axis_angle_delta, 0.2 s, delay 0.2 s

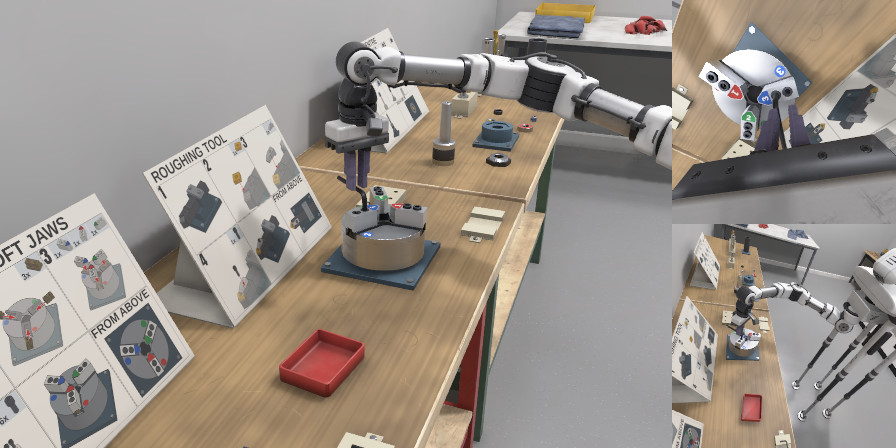R 855 61 180, 0 1 -100, 55 83 1, 15. Base. Camera 378 1203 688, 37 -82 -43, -91 -41 -1

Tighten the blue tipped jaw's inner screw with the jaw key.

position: -1.3 -0.4 0.0; rotation: 0.28 0.94 -0.20 0.2; gripper: 2.6
base: 0.0 0.0 0.0
